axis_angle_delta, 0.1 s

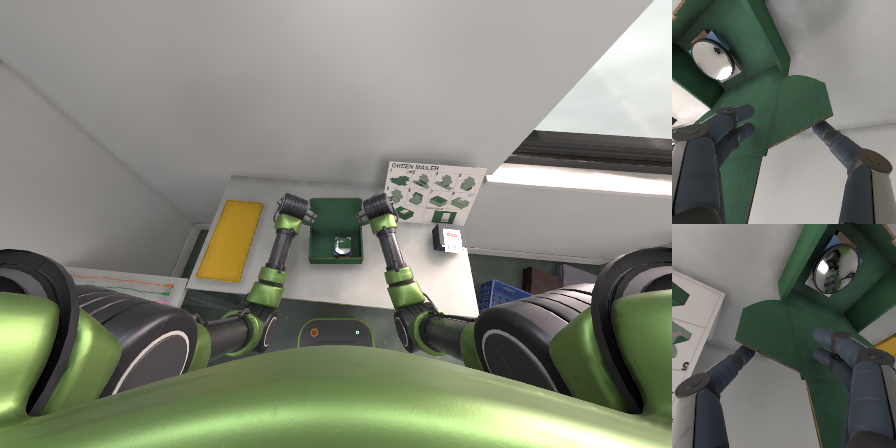R 568 -132 209, 29 26 -92, -54 84 7, 64, tips 0 -41 145, 12 40 147, -12 40 146. L 568 128 208, 28 -27 -92, 55 83 -8, 63, tips 0 41 145, 12 -40 146, -12 -40 147. Base. Head 0 62. Camera 96 0 1007, 47 0 -88, 0 -100 0

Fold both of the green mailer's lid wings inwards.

right position: -0.2 0.7 -0.1; rotation: 0.24 0.53 -0.81 12.3; gripper: 6.4; thumb: 0.0 0.0 0.0; index: 0.0 0.0 0.0; middle: 0.0 0.0 0.0
left position: -0.1 -0.6 -0.1; rotation: -0.25 0.55 0.80 11.9; gripper: 6.4; thumb: 0.0 0.0 0.0; index: 0.0 0.0 0.0; middle: 0.0 0.0 0.0
base: 0.0 0.0 0.0
